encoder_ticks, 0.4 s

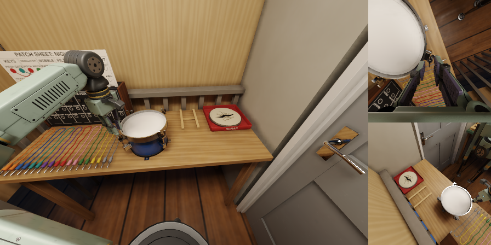R joints -70 109 71 98 69 105 92, 680 142 198, 1 0 -100, -81 58 -1, 20. Torso joints 613. Head -16 39. Camera 238 -24 533, 75 -21 -63, -28 -96 0
1252,3284,2858,3157,2828,3239,3094,20,613,1866,2491

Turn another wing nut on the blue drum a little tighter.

1255,3276,2858,3161,2836,3243,3136,20,613,1866,2491
